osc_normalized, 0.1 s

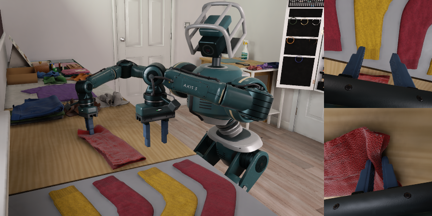R 534 -264 816, -2 17 -99, 10 -98 -17, 15. L 490 264 964, -1 2 -100, 100 -6 -1, 46. Base. Camera 914 991 1337, -50 -81 -30, -85 52 1

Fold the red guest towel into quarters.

[-0.001, 0.008, 0.001, 0.016, 0.006, -0.001, 0.83, 0.000, 0.000, 0.000, 0.000, 0.000, 0.000, 0.16, 0.000, 0.000, 0.000]
